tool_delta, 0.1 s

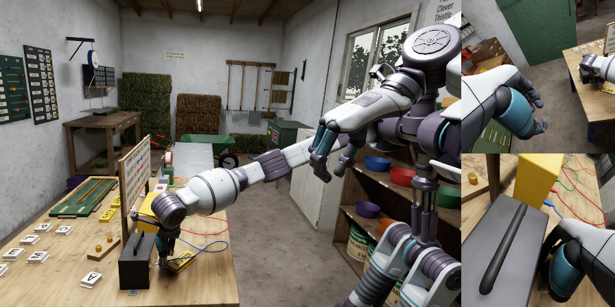R -198 613 746, -9 96 -25, 4 26 97, 0, tips 14 47 131, 28 68 135, 9 56 78. L 210 153 484, -7 98 17, 94 0 35, 23, tips 21 -36 153, 30 -80 155, 6 -80 154. Base. Camera 643, 2 26 96, 100 -6 0

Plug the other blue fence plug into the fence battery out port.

R514496502499500506500t514523486i505477483m500500500 L500497502500500500501t500500500i500500500m500500500 B500500500
